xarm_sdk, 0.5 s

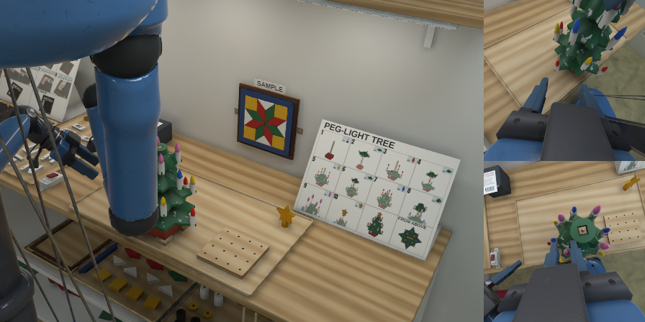R 432 1 283, 53 -10 -84, -18 -98 0, 24. L 407 142 198, 36 -62 -69, -86 -50 0, 62. Base. Camera -604 -678 989, 80 30 -52, 37 -93 4
right.set_servo_cartesian([431.5, 1.3, 282.9, -180.0, -32.5, -10.7])
right.set_gripper_position(220)
left.set_servo_cartesian([406.8, 141.6, 197.6, -180.0, -46.0, -59.7])
left.set_gripper_position(561)
base.move(0.0, 0.0, 0.0)

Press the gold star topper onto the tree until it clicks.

right.set_servo_cartesian([428.1, -4.4, 316.5, -180.0, -32.5, -10.8])
right.set_gripper_position(222)
left.set_servo_cartesian([407.0, 140.9, 197.9, -179.9, -46.0, -59.7])
base.move(-0.1, -0.1, 0.0)
